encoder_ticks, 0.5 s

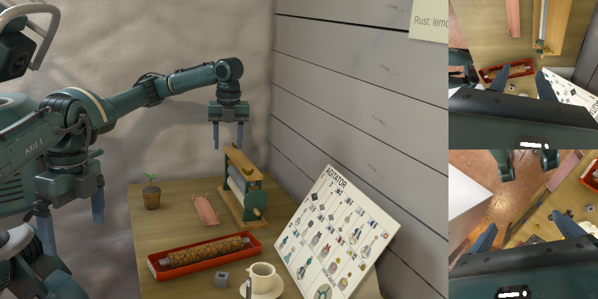R joints 105 27 -79 126 111 -96 102, 283 -58 276, 0 0 -100, 0 100 0, 110. L joints 65 96 -46 106 98 -108 -52, 323 497 273, 0 0 -100, 91 43 0, 52. Torso joints 247. Base. Camera 809 -575 675, -40 86 -33, 91 42 1
3242,2357,1148,3485,3314,956,3204,110,2790,3137,1522,3254,3160,823,1452,52,247,0,0,2048

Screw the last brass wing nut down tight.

3242,2357,1148,3485,3314,956,3204,110,2766,3105,1506,3163,3112,852,1331,48,247,0,0,2048
